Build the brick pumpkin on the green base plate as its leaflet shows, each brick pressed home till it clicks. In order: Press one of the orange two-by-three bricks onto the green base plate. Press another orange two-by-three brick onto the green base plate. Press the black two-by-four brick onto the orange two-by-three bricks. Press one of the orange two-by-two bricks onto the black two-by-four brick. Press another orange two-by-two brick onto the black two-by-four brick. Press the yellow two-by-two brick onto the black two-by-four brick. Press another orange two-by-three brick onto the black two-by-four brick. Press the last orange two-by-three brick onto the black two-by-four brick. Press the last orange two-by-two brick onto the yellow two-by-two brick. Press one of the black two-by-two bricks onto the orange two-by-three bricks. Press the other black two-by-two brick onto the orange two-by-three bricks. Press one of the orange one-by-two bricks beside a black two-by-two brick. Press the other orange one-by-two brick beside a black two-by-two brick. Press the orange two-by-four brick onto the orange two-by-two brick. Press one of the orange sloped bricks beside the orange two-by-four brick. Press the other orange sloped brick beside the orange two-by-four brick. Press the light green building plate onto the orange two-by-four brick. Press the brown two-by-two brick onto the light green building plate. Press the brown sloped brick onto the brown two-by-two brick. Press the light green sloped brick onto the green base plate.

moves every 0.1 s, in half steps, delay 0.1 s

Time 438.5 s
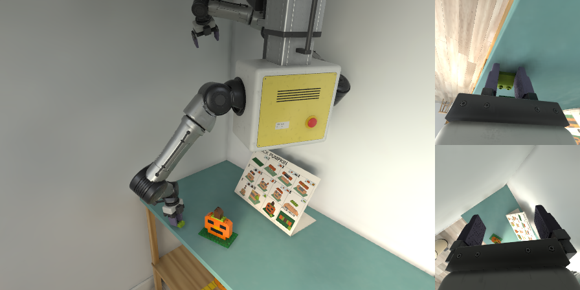C527 R486540605512585552591470528094e559519571 L453736509515598491551500586031e441641448

L503396494500552500500
L515382485500572500500
L535386473498584500500
L558410457498590500500
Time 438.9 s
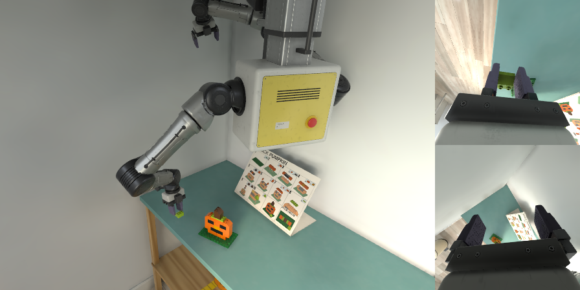C527 R486540605512585552591470528094e559519571 L454717507511599488576500565031e430630445

L575436447498594498500
L586466440498594498500
L586484440498594500500
L586496442500594500500
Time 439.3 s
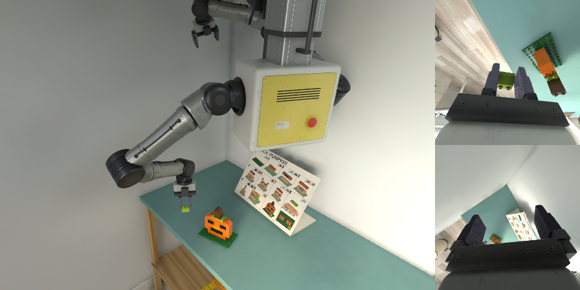C527 R486540605512585551591470528094e559519571 L468703497501599483600500505031e425623445

L586500444500594500500
L584500444500594500500
L584500444498592500500
L586500444498592500500
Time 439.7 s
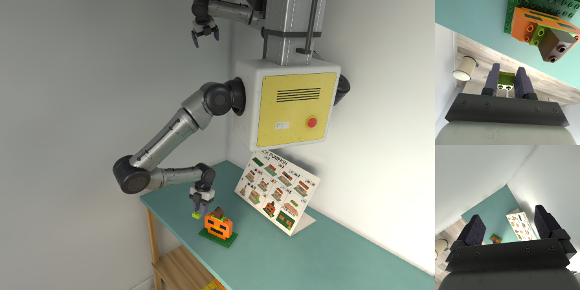C527 R486540605512585551591470528094e559519571 L485702486490599486581500442031e430629444

L588502444500592500500
L590506442500592498500
L592514441500592498500e547546511
L586542446500592500500e552550521
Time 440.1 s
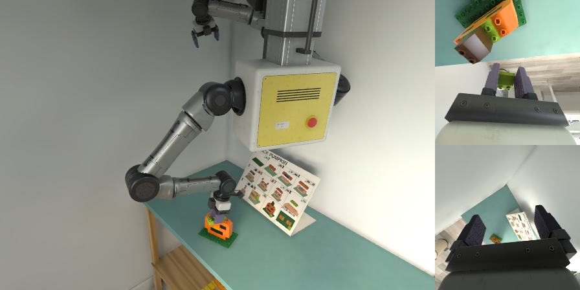C527 R486540605512585551591470528094e559519571 L503703474484599495529500404031e438637444

L577574453500588500500
L551600469498578500500
L525608486498566500500
L504590504500544498500
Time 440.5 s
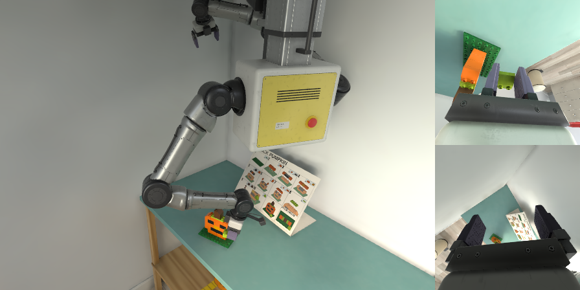C527 R486540605512585551591470528094e559519571 L518716464483598506468500405031e449647449

L497562512500522498500
L494534523498508500500
L495518536
L494508540500500500500
